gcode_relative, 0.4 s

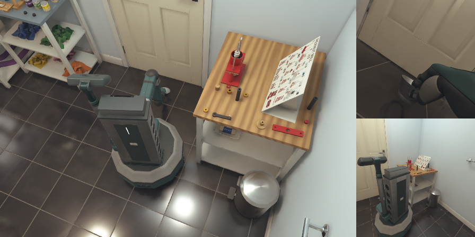R 590 -49 92, 40 8 -91, 88 -29 37, 0, tips 16 41 123, 22 54 126, 8 53 125. Base. Camera -856 -416 2125, 50 9 -86, 7 -100 -6

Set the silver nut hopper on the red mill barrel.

G91 G1 X-0.3 Y0.8 Z22.7 A-0.5 B-1.6 C0.5 S0.0
M100 (index) 0.2 0.9 0.3
